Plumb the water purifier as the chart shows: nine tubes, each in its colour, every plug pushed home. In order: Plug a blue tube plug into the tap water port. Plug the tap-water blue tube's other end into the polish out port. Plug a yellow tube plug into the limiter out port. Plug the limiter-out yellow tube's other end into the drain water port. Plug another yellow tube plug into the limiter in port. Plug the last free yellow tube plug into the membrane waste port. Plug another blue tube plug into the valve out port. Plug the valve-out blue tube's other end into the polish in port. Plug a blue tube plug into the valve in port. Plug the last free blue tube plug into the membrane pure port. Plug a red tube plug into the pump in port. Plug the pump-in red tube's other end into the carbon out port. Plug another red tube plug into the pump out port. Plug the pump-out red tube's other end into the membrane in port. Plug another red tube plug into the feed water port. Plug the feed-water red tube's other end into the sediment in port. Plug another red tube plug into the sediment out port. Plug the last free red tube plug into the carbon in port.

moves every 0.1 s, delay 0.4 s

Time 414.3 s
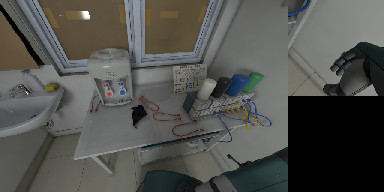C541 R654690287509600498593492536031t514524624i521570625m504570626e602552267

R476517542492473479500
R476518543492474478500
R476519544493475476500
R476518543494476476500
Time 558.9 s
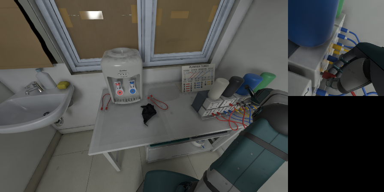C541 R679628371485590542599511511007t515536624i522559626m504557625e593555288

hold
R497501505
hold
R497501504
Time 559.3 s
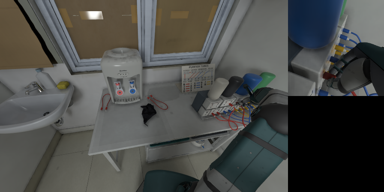C541 R678627373485589542599511512007t514537624i520559625m503557626e593556289

R498501501
R500501498500500500500
R500501498
hold
hold
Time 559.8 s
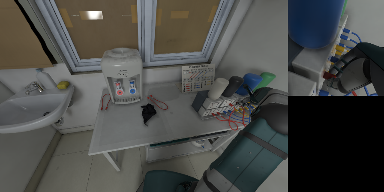C541 R678627373485589542599511512007t514537624i520559626m503557626e593556289

R500501499500500500500t503524490i500484493m501491495
R500500498t502510496i500493497m501499498
R501494497t501495499i500504499m500508499
R501486495t500489500i499508500m500510500
R501475488500502500500t500488500i500508500m501510500
R500470482t500492501m501505500
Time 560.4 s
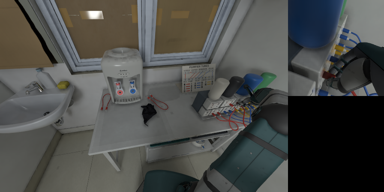C541 R679627372485590542599511512007t515537625i521559626m503557626e593555288

R498467474500503500500t500498500i500502500
R496466469500504500500
R496471471500503501500i500499500
R497479478499503501500
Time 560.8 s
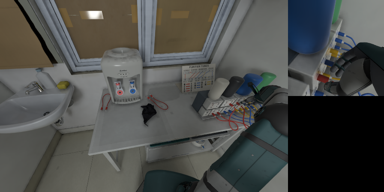C542 R679622370486590542599511511024t515528624i521566625m503567625e592553286

R499489487
hold
hold
hold
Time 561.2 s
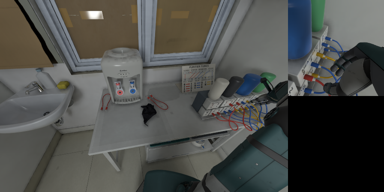C541 R678607357488589543599511505028t515526624i521568625m504568625e586546278

hold
Ri500501500
Rt500496501i500506502m500496498
Rt499485502i498518502m501484486
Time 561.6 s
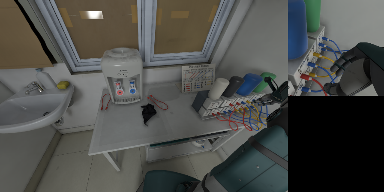C541 R677605355488590543599512504027t515526624i521567625m504568625e584544276

Rt500472501i496529500m501477469
Rt500468498i495530497m501482459
Rt501477496m501492467
Rt500488497m501498484
Ri499502499m501499494
Rm500500496
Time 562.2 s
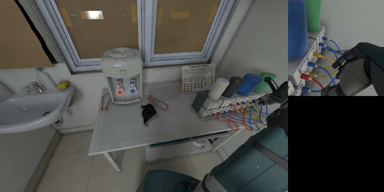C541 R677605355488590543599512504043t515511626i519586627m505551609e584544276

hold
hold
hold
hold
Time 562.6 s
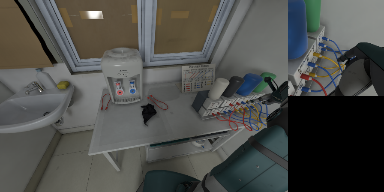C541 R677605355488590543599512504070t515489623i516605624m506543578e584544276

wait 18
R487500500498496499500t500504501i500497501
R471501500496491498500t500517502i500488501
R455501501493486498500t500516501
R446502501491483498500t500513500i500491499
R441502501491481498500t500510499i500492499
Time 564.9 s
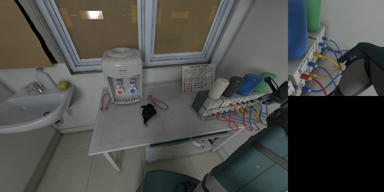C541 R677605355488590543599512504070t515488623i515603625m506543574e584544276

R439502501491480498500t500513500i500489500
R438502502491479497500t500514500i500488500
R438502503491478497500t500511500i500488500
R437502503491477497500t500509500i499488500
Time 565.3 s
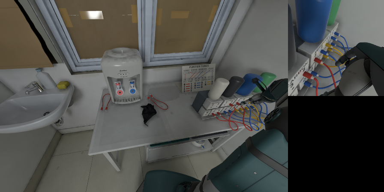C541 R660606354484593532597510522047t515504624i516590626m506543574e575539272

R436503503492477497500t500499500i500497500
R436503503492476497500t501508499i501490498m500500498
R436502503492475497500t500503500i500497500m500500501
R435502503492474497500m500500501
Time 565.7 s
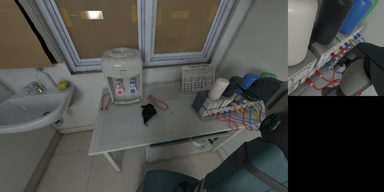C541 R635607354481597514587509549026t515519624i516576625m506543574e563535265

R434503503493473497500t500505499i500495499m500500501
R435504504494473496500t501515496i502484495m500500497
R434505505496473496500t500499500i500501500m500501500
R433506508498474496500i499507502m500500501
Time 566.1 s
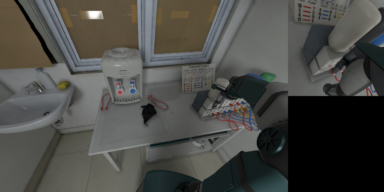C541 R609609353485599496565512575015t515525624i516567625m506543573e554533259

R434508510499475496500m500500502
R435510511501476497500t500497501
R434511512503477497500
R434511512503478497500
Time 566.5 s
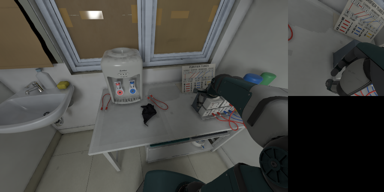C541 R583611354496599484531517593002t516534622i517558623m506543572e550532253

R435511512503478497500
R435511512504478498500
R434511512504479498500
R435511512504480498500
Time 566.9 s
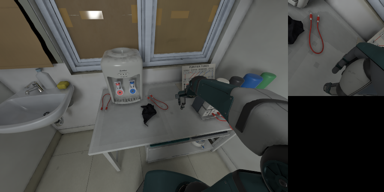C541 R558614358508599486497515599015t515526624i515567626m506543574e549532253

R435511511505480498500
R435511510505481498500
R436511510505482498500
R436512510505482498500
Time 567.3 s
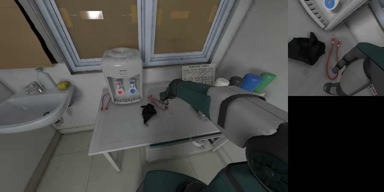C541 R533619363517598494466511594015t515526624i515568626m506543574e548533259

R436512510505483499500
R437512509505484499500
R437512509506484499500
R437511510506484499500
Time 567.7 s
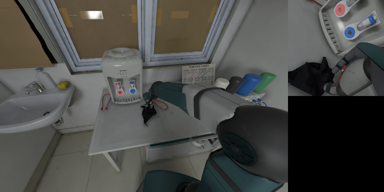C541 R508624369521598506442508581015t515526624i515568626m506543574e543534268

R437511510506485499500
R438512510506486499500
R439512510506487499500
R439512510506487499500
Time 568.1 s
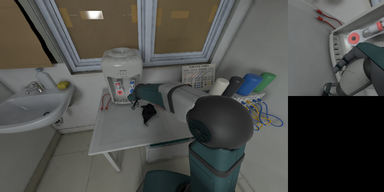C541 R482629374521596518424505565015t515526624i515568626m506543574e534538278

R439512509506487499500
R439512509506488500500
R440512510506489500500
R440512510507489500500
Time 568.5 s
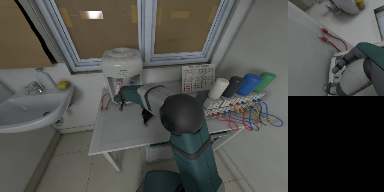C541 R457634379519594530412503547015t515526624i515568626m506543574e522546288

R441511510507489500500
R451510508506491500500
R463508506504494500500
R479504503503497501500
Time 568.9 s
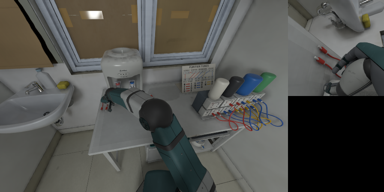C541 R432638384515591540405501531015t515526624i515568626m506543574e508558296

hold
hold
R500499499500500500500
hold
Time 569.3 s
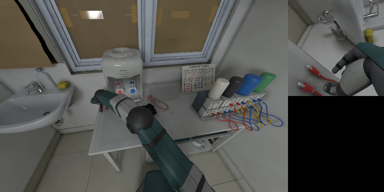C541 R411643388510587548402501519015t515526624i515568626m506543574e497574301

R500500500
R500501500
R500506501
R500513501
